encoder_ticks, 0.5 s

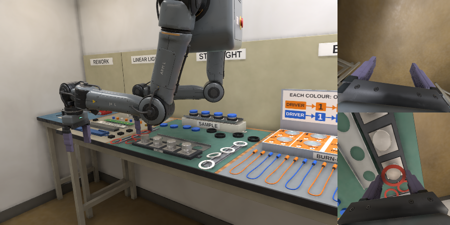R joints -2 3 -13 100 17 -98 25, 411 -195 77, 0 0 -100, 47 88 0, 63. L joints 13 -3 -2 91 -11 -104 13, 500 199 132, 0 0 -100, 0 100 0, 94. Torso joints 570. Base. Camera -195 994 450, 36 -91 -21, -93 -35 -6
2021,2080,1899,3188,2236,938,2329,63,2190,2013,2028,3082,1920,868,2199,94,570,0,0,2048

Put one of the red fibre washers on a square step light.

2020,2077,1901,3179,2236,949,2326,59,2190,2013,2028,3082,1920,868,2199,94,570,0,0,2048
